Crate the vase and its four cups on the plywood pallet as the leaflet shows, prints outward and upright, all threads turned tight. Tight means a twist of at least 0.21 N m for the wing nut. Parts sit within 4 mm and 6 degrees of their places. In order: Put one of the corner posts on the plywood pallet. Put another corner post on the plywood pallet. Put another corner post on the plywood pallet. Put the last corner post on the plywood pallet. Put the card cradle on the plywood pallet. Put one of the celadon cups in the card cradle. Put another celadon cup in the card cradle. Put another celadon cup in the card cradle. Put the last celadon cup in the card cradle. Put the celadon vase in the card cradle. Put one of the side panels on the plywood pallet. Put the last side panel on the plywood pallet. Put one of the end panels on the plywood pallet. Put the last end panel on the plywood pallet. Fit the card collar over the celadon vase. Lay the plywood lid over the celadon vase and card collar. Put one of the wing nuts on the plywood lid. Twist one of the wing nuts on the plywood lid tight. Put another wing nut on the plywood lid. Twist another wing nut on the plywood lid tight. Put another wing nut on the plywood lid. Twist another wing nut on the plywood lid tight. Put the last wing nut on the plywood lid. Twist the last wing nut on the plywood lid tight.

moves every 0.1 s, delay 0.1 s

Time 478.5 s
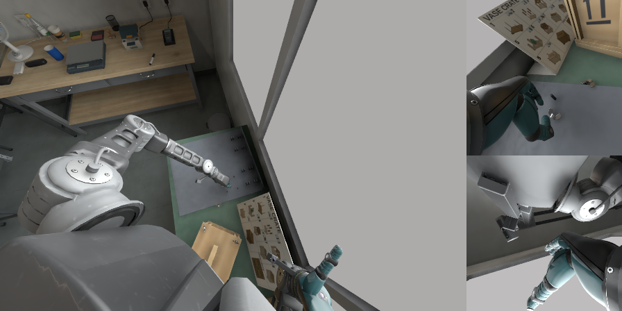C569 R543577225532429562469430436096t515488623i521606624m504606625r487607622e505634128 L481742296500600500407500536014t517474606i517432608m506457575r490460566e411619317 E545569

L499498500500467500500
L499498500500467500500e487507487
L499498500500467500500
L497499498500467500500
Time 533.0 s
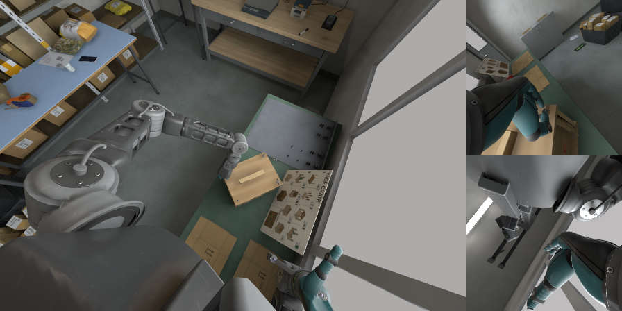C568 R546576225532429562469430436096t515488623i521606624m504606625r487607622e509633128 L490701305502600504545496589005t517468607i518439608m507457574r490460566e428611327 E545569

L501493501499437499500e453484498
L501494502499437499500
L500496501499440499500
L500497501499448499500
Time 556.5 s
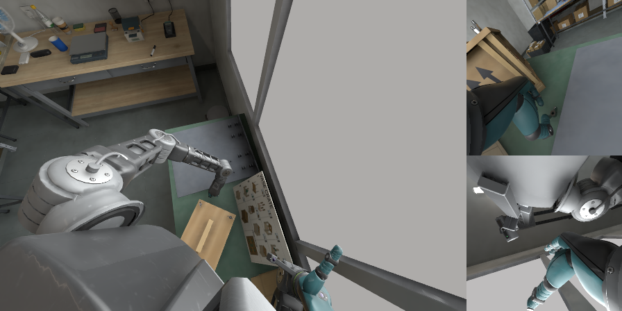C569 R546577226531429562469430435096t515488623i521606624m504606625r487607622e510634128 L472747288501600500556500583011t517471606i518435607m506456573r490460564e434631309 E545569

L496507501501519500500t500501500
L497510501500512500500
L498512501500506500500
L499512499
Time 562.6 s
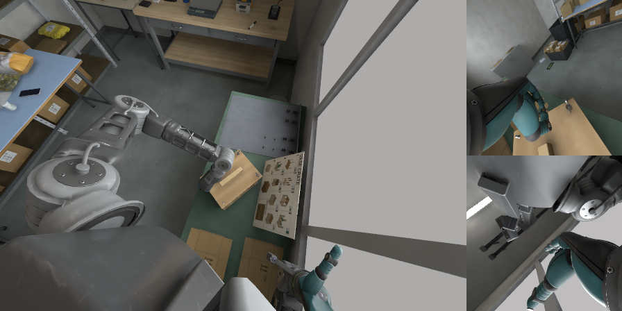C569 R542578229532429562469430436096t515488623i521606624m504606625r487607622e505636132 L466695291500600501575499566002t518466606i519442608m506456565r490458558e412608330 E545569

hold
L501500499500494500500
L502500497500487500500
L504500496500478500500
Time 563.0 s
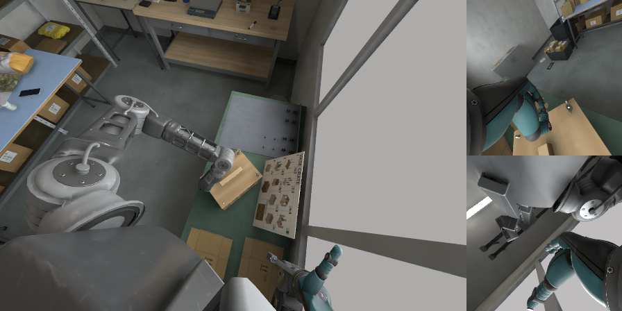C569 R542578228532429562469430436096t515488623i521606624m504606625r487607622e505635131 L467695291500600501573499568002t518466606i519442608m506456565r490458558e412608330 E545569

L505500494500472500500
L506499493500468499500
L505500493500467499500
L505500494500467499500
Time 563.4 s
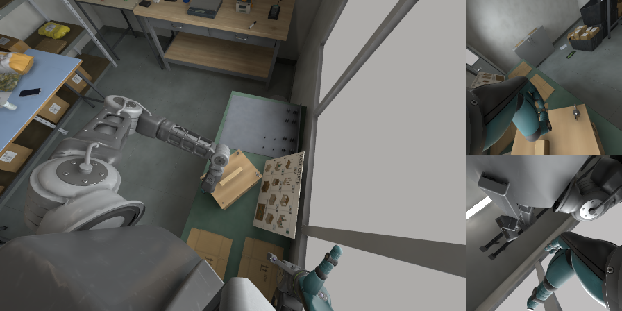C569 R542578228532429562469430436096t515488623i521606624m504606625r487607622e505635131 L469694288500600501538499593002t518466606i519442608m506456565r490458558e404606328 E545569

L506500494500467500500
L506500493500467500500
L506500493500468499500
L505500493500468499500
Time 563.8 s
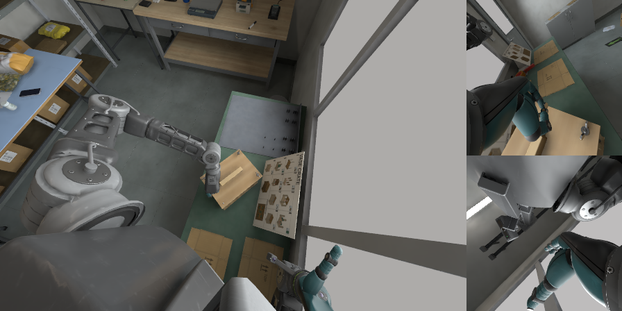C569 R542578228532429562469430436096t515488623i521606624m504606625r487607622e505635131 L471695285499600502491498600002t518466606i519442608m506456565r490458558e396603327 E545569

L505500493500467499500
L505501493500467500500t501498499i500504498r500499499
L505501493500468500500
L506501493500468499500
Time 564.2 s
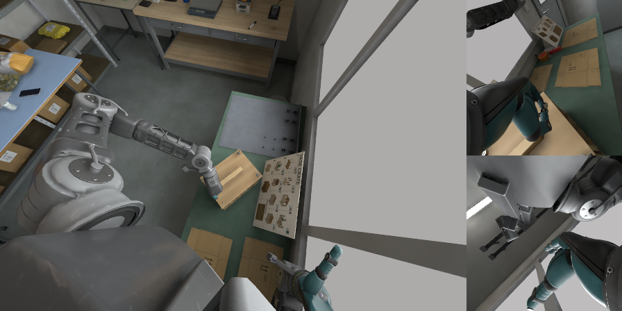C569 R542578228532429562469430436096t515488623i521606624m504606625r487607622e505635131 L473695283499600502447498585002t518466606i518442608m506456565r490458557e390600324 E545569

L506500493500467499500
L506501492500467500500
L506501493500467500500
L505502492500467500500
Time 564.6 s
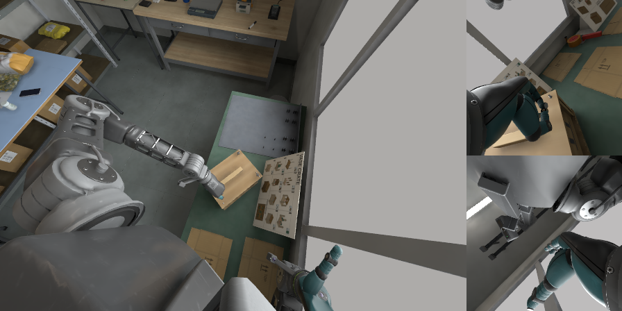C569 R542578228532429562469430436096t515488623i521606624m504606625r487607622e505635131 L476695280498600502415497553002t518466606i518442607m506456565r490457557e384601319 E545569

L505502493500467500500
L506503493500467500500
L507502494500467500500
L506503494500467500500
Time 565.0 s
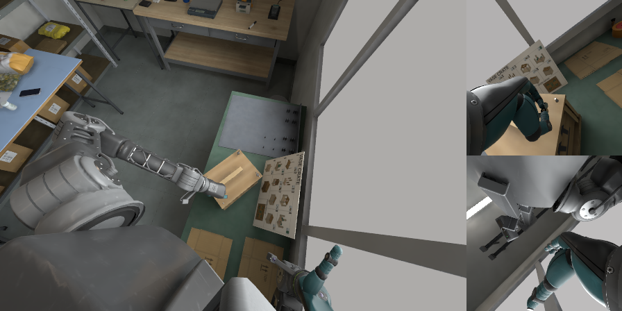C569 R542578228532429562469430436096t515488623i521606624m504606625r487607622e505635132 L478696276498600500400498509002t518466606i518442607m506456565r490457557e378610307 E545569

L505504494500467500500e492528457
L505506494501468501500e496528456
L505507495501471501500e499526456
L504509496500480501500
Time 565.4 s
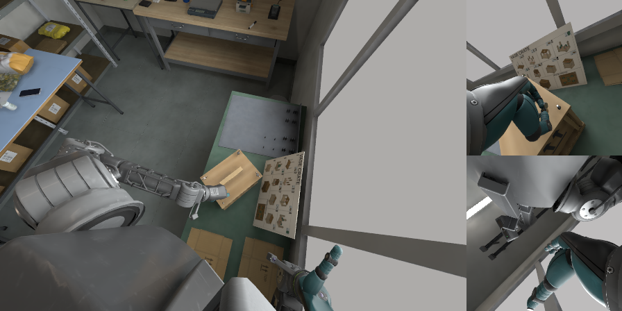C569 R542578228532429562469430436096t515488623i521606624m504606625r487607622e505635132 L480698274497600499407497464002t518466606i518442607m506456565r490457557e376620290 E545569

L501511498500489500500
L501507500
L500503500501499500500
hold
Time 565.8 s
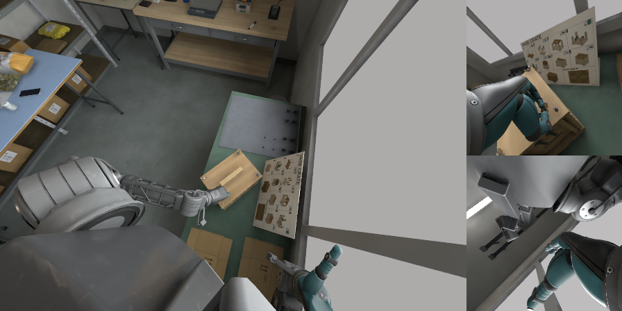C569 R542579228532429562469430436096t515488623i521606624m504606625r487607622e505635131 L481701273498600499413497451002t518466606i518442607m506456565r490457557e377624284 E545569

hold
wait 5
L500500501
hold
L501500501
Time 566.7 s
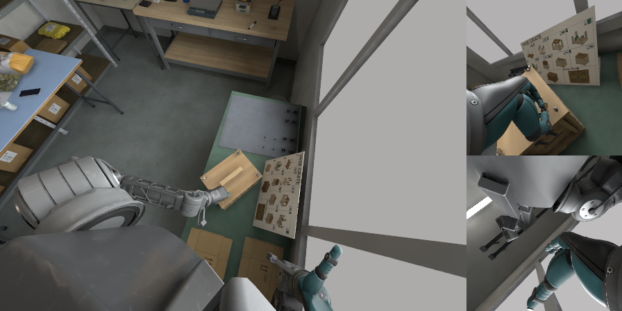C569 R542579228532429562469430436096t515488623i521606624m504606625r487607622e505635132 L481701273498600499413497451002t518466606i518442607m506456565r490457557e377624284 E545569

hold
hold
L502500496
L505500492
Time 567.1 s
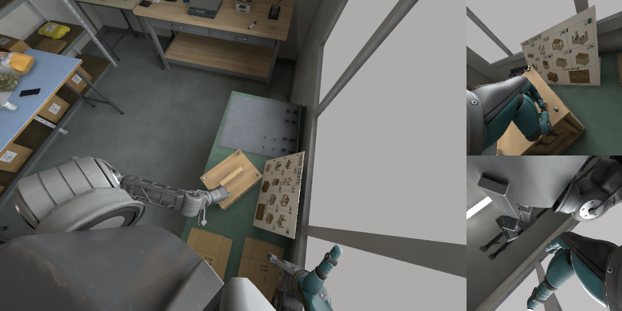C569 R542579229532429562469430436096t515488623i521606624m504606625r487607622e505635132 L482701273498600499413497451002t518466606i518442607m506456565r490457557e377624284 E545569

L506500489
L506500490
L503502494
hold
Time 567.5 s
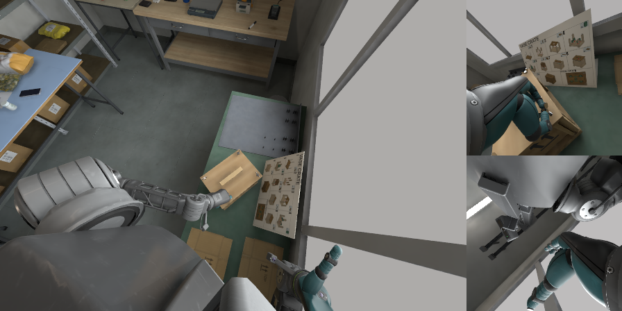C569 R542579228532429562469430436096t515488623i521606624m504606625r487607622e505635132 L484701269498600499413497451002t518466606i518442607m506456565r490457557e378627281 E545569

L500503500
L500503500
L500503500
L500502500
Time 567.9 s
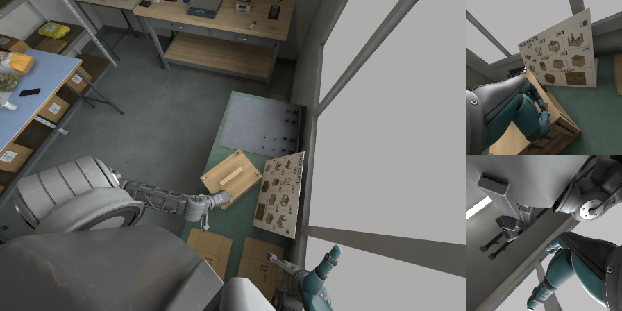C569 R542579228532429562469430436096t515488623i521606624m504606625r487607622e505635132 L484703269498600499413497451002t518466606i518442607m506456565r490457557e379627281 E545569

L500503500
L500503500
hold
hold
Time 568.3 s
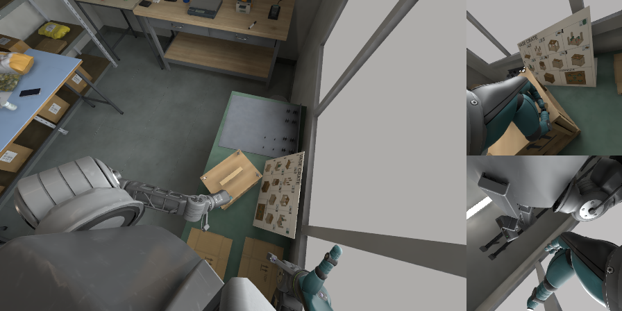C569 R542579228532429562469430436096t515488623i521606624m504606625r487607622e505635132 L484704269498600499413497451002t518466606i518442607m506456565r490457557e379627280 E545569

Lt499498500i501504498
hold
hold
L500501500
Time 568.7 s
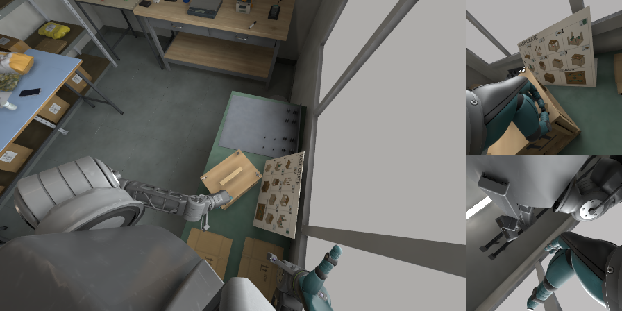C569 R542579228532429562469430436096t515488623i521606624m504606625r487607622e505635132 L484704269498600499413497451003t517467607i519443607m506456565r490457557e379627280 E545569

L500503500
L501503500
L501503500500503500500
L501501500500524500500t501496498i501504498
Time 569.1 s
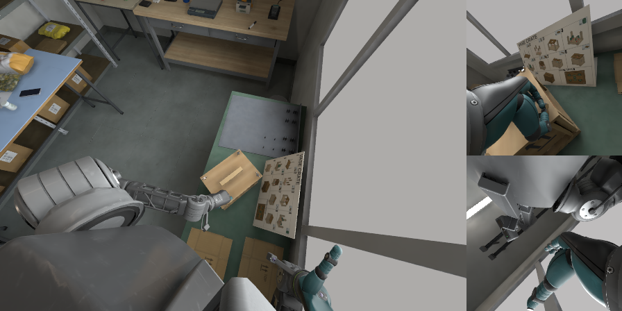C569 R542579228532429562469430436096t515488623i521606624m504606625r487607622e505635132 L484705269498600499412497452003t517467607i519443607m506456565r490457557e379627281 E545569

L502501500500546501500
L502500501500553501500
L502500500500549500500
L502500500500545500500
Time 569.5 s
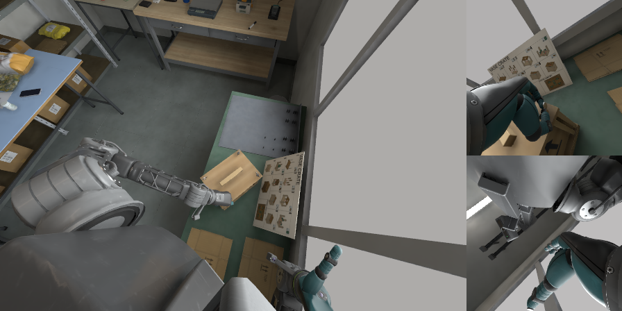C569 R542579228532429562469430436096t515488623i521606624m504606625r487607622e505635131 L484705269497600502401496516003t519467607i519443607m506456565r490457557e386619305 E545569

L502500500499543500500
L502501500499543500500
L501501499500544500500
L501501499500545500500
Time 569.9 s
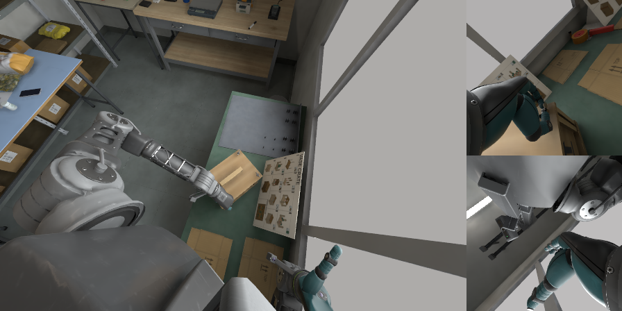C569 R542579228532429562469430436096t515488623i521606624m504606625r487607622e505635132 L485705269498600504428496570003t519467607i519443608m506456565r490457557e400613322 E545569

L501501499500546501500
L501501499500550501500
L501501498500557501500
L500501498500562501500
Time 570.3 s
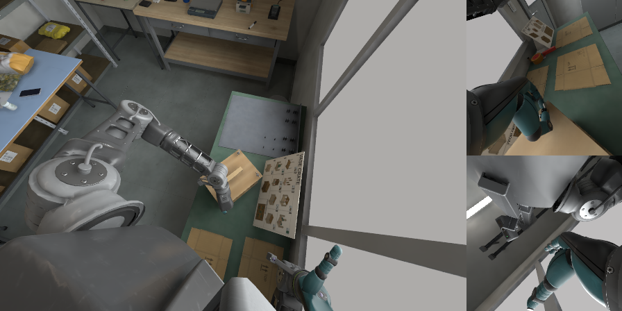C569 R542579228532429562469430436096t515488623i521606624m504606625r487607622e505635132 L485705269500600505480496598003t519467606i519442607m506456565r490457557e413612328 E545569

L500501498500563501500
L500501498500563501500
L499501498500563501500e559504494
L499501499501563500500
